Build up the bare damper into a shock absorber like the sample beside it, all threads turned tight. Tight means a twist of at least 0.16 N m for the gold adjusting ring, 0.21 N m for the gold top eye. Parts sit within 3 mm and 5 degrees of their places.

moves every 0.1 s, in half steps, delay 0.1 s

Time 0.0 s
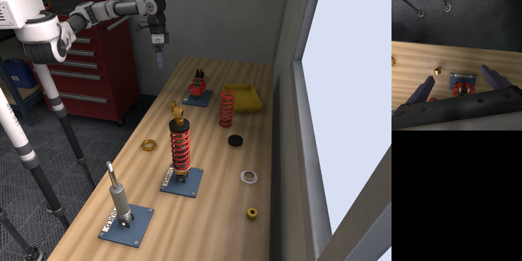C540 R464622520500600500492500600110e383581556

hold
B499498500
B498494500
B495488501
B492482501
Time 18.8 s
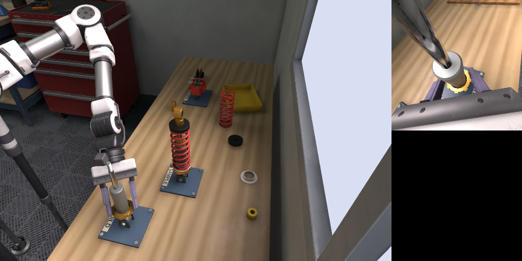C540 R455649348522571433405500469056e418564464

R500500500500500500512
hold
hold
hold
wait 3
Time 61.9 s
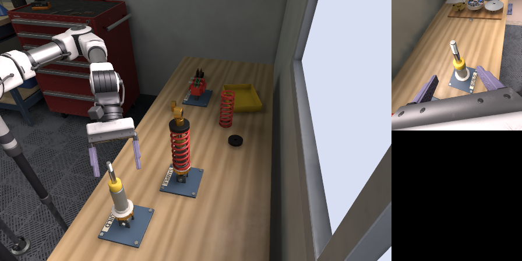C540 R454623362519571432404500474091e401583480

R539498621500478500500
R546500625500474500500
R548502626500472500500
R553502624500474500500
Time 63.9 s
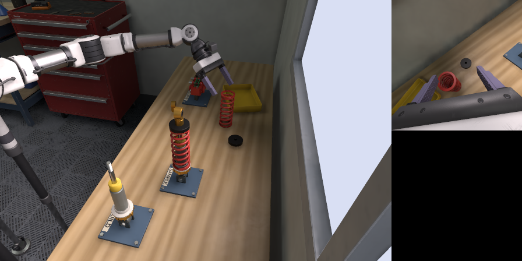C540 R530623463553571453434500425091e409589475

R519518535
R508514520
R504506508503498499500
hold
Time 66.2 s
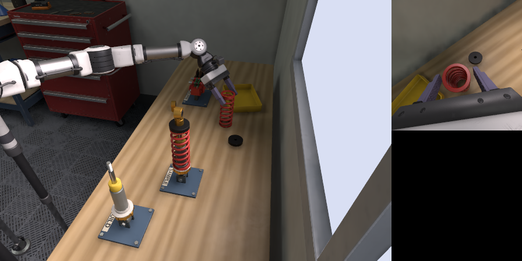C540 R536638467554571455436501423067e418595466

R500500500500500500460
R500500500500500500490
R500500500500500500490
R500500500499500502490
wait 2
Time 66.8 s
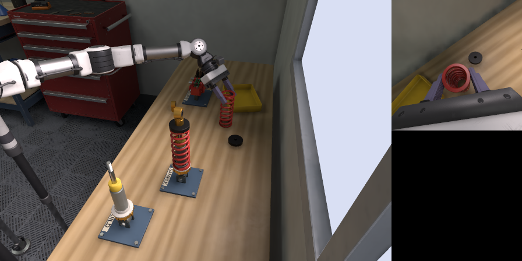C540 R536638467554571455436500423056e418595466

hold
R500500500498500499500
hold
hold
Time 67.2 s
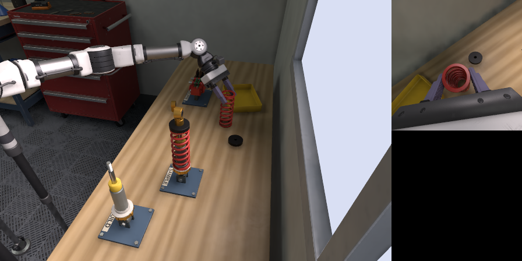C540 R537638467554571455436500423056e419595465

R499494497
R497484497
R487470489500502500500
R477460481500504500500
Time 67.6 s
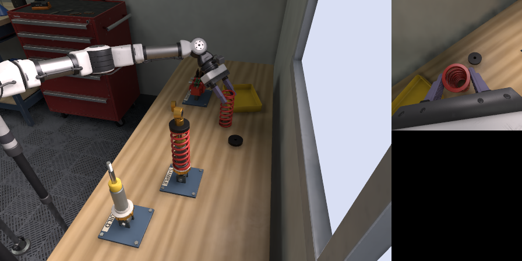C540 R536636466554571454436500423056e418595466

R460450469500508500500
R447444457498510499500
R433442444498512499500
R423446436498512499500
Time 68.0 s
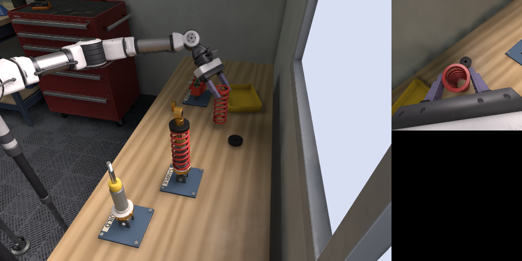C540 R528627459552571452432500427056e410592474

R418446432500514500500
R416448431500514500500
R419446430498514499500
R419448430498514499500
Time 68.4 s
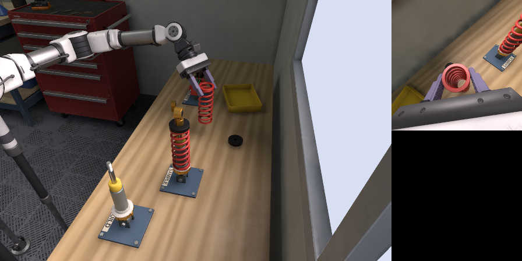C540 R512617446547571448426500433056e396588483

R418446432498516499500
R419446430499516502500
R423444430500514500500
R429444427498514499500
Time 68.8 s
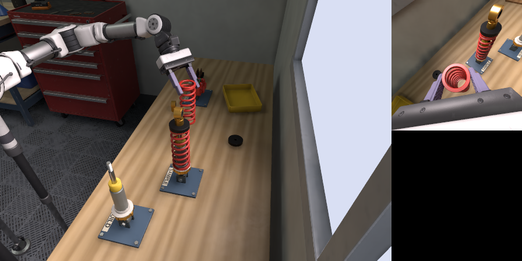C540 R494605430541571443419500442056e385583488

R434444425498516499500
R440442421498518499500
R445442416500518500500
R450442416500518500500
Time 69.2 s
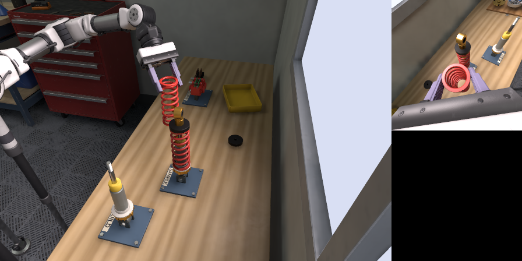C540 R483596416536571439413500450056e382579489

R452442416500518500500
R454442417498518499500e519464488
R454442417498518499500
R452442415498518499500
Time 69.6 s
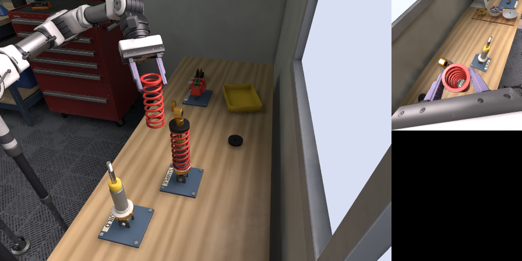C540 R473584399528571435408500461056e385573487

R453446413500518500500
R456450410500516500500
R458456404500512500500
R460462398498510499500
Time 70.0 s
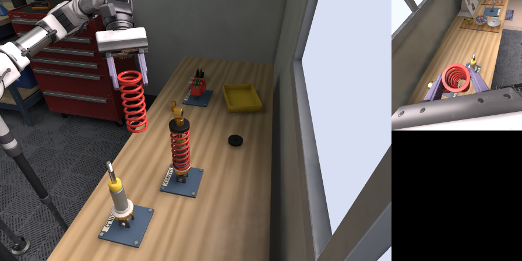C540 R464574381520571432404500472056e392565483

R464468393498508499500
R469476393500506500500
R474482403
R479486422500502500500
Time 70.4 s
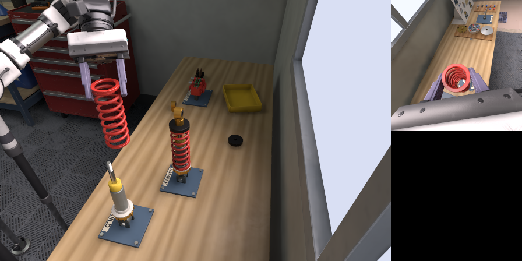C540 R457569360516571432403500477056e401556475

R486490446
R491494465e519494482
R495496483
hold
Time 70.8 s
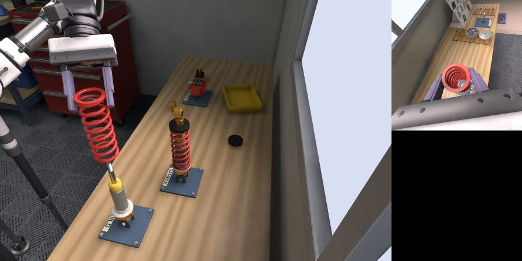C540 R454567349516571431403500478056e406550468

hold
hold
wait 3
R500502500
R500508500
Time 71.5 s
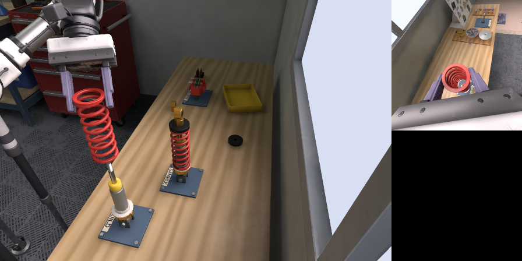C540 R454567349516571431403500478056e407551468

R500516500
R499524502501500498500
R499534502
R497542501501500498500
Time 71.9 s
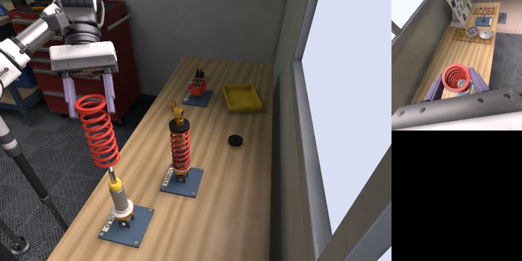C540 R454571349517571431403501478056e407552468

R497560501
R499576502
R497588501
R497588501
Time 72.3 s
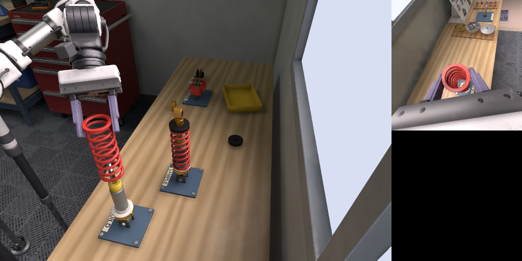C540 R454585349517571431403502477056e407556470

R497584501
R499580502
R499578502
R497576501
